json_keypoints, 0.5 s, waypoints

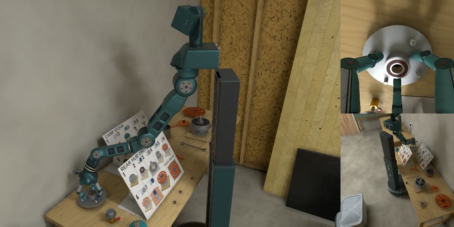R 582 116 41, 0 0 -100, -77 -63 -1, 64, tips 0 -40 152, 35 20 152, -35 20 152. Base. Camera 81 1131 996, 6 -91 -42, -100 -5 -2
{"arm": {"points": [581.7, 115.8, 161.1, 614.8, 143.0, 41.3, 549.5, 89.6, 40.8], "thumb": [0.0, -39.8, 152.4], "index": [35.4, 20.5, 152.2], "middle": [-35.3, 20.4, 152.5]}, "base": [0.0, 0.0, 0.000]}

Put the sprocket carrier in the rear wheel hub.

{"arm": {"points": [581.4, 116.1, 160.9, 602.0, 132.5, 41.1, 562.4, 100.3, 40.7], "thumb": [0.0, -12.6, 144.9], "index": [4.2, 2.3, 140.7], "middle": [-2.8, 1.6, 140.0]}}
